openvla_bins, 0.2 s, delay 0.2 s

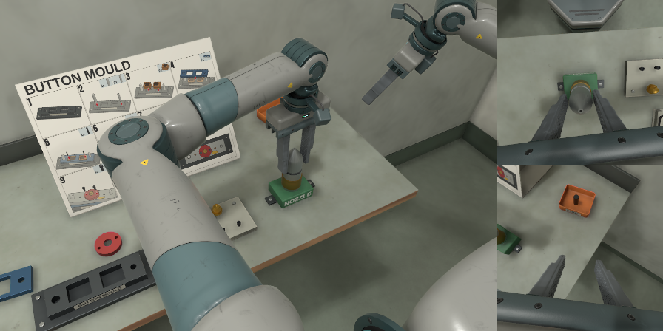R 311 -182 974, -32 44 84, 62 -57 54, 59. L 103 -9 906, 2 69 72, -85 39 -35, 50. Base. Camera 761, -1 -69 -72

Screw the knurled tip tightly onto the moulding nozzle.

128 128 128 128 128 128 117 128 128 128 126 69 67 100 128 128 128
